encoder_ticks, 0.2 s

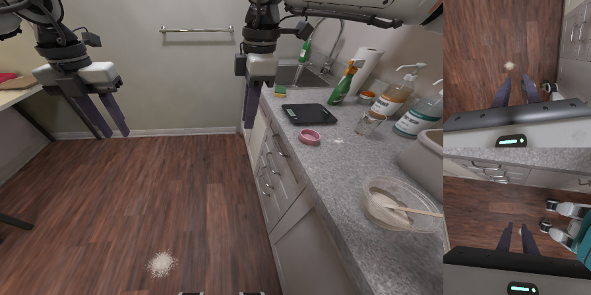R joints 119 17 -102 77 -63 94 -34, 493 -74 178, 0 0 -100, -100 -2 0, 24. L joints 119 51 -104 93 -71 98 49, 471 289 157, 0 0 -100, 13 -99 0, 34. Torso joints 352. Base. Head 0 45. Camera 152 -1 413, 71 0 -71, 0 -100 0
3401,2247,887,2924,1334,3113,1666,24,3407,2629,867,3111,1235,3166,2604,34,352,0,0,2048,2047,2560

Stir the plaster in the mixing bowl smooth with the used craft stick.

3402,2249,887,2928,1334,3112,1668,24,3408,2630,868,3114,1235,3166,2607,34,352,20,0,2047,2047,2560
